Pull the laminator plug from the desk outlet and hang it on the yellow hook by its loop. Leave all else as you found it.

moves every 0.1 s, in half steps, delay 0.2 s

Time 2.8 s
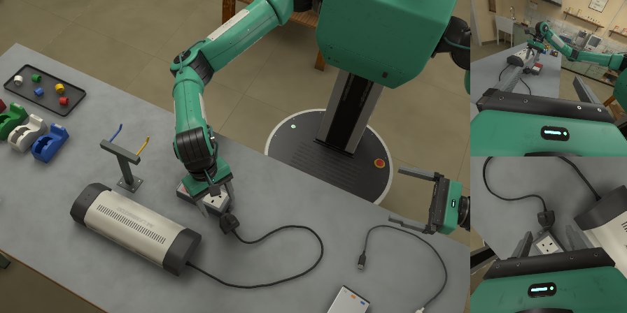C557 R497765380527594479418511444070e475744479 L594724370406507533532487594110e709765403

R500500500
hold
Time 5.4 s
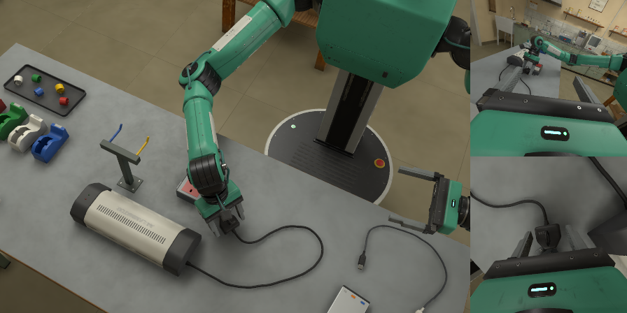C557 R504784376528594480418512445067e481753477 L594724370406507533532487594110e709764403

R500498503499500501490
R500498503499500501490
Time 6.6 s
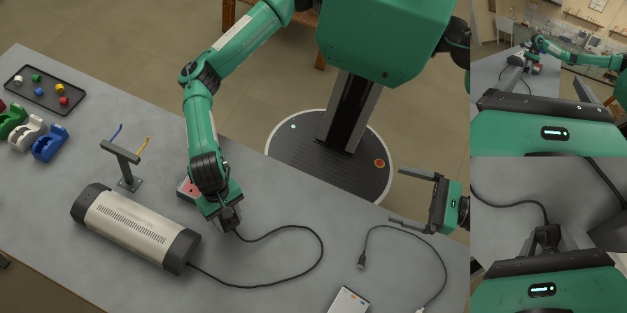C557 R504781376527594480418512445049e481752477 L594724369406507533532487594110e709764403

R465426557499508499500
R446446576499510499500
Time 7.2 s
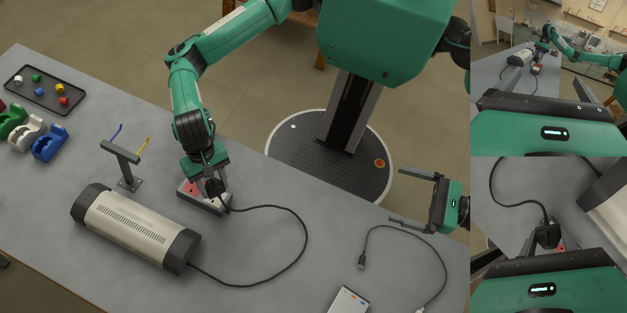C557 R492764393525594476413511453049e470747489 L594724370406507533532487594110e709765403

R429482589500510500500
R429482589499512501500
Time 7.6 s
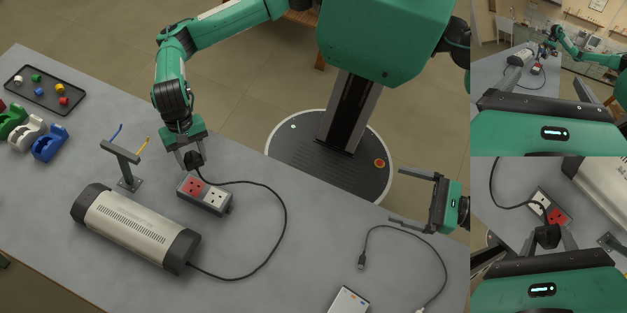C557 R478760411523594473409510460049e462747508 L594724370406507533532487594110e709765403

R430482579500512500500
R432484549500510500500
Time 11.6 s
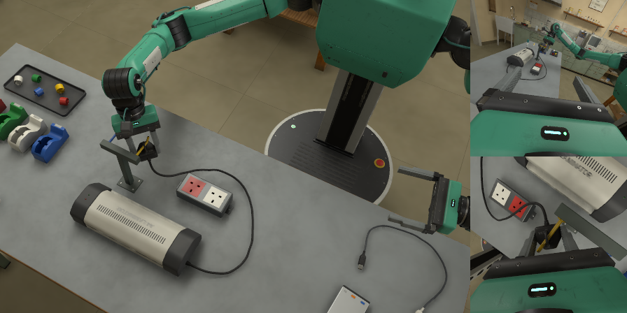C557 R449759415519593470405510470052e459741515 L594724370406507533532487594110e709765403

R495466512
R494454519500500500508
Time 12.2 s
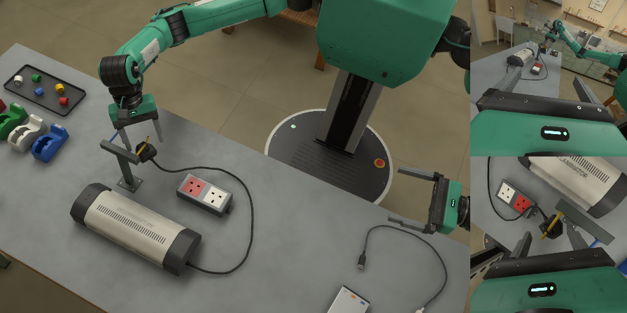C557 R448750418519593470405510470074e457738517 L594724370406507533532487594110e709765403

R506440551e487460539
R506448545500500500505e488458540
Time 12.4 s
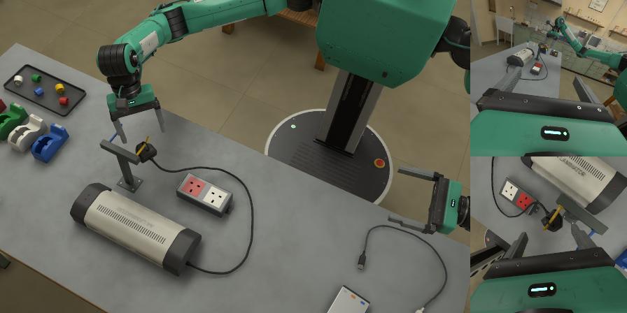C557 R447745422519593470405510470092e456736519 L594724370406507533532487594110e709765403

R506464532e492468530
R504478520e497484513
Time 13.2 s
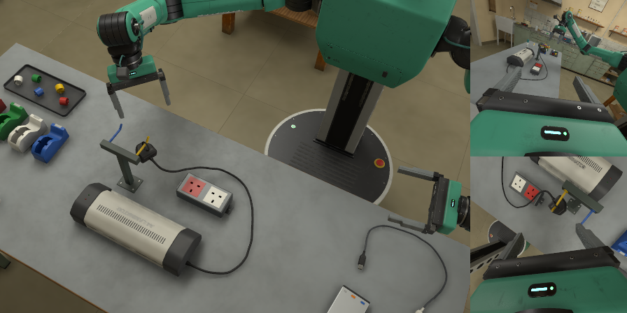C557 R449733432519593470405510470110e454727528 L593724370406507533532487594110e708765403

hold
hold
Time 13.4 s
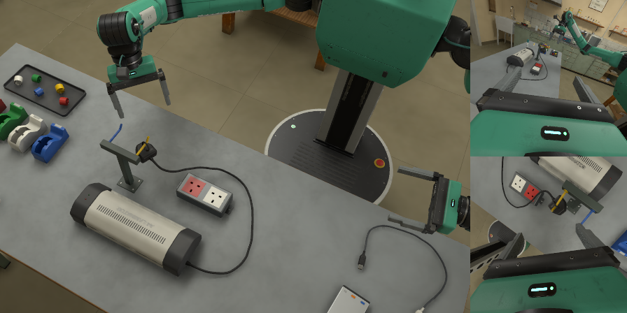C557 R449733432519593470405510470110e454727528 L593724370406507533532487594110e708764403

hold
hold
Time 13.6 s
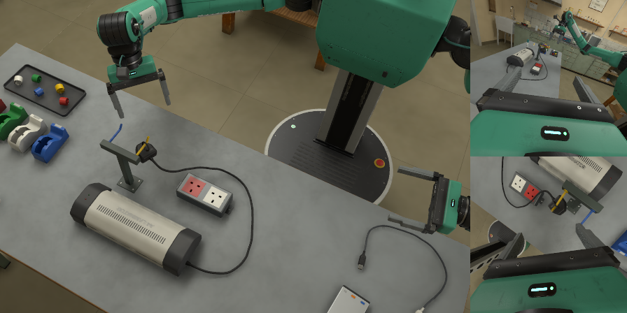C557 R449733432519593470405510470110e454727528 L593724370406507533532487594110e708764403

hold
hold
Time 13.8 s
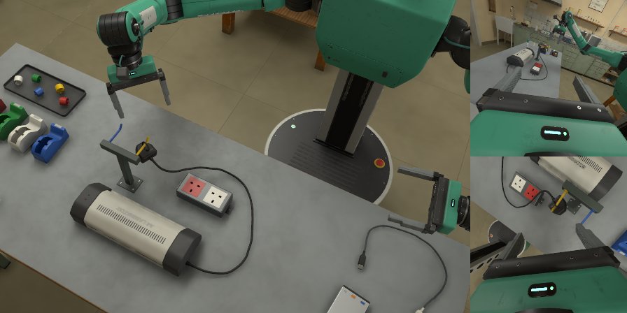C557 R448733432519593470405510470110e454727528 L593724370406507533532487594110e709764403

done
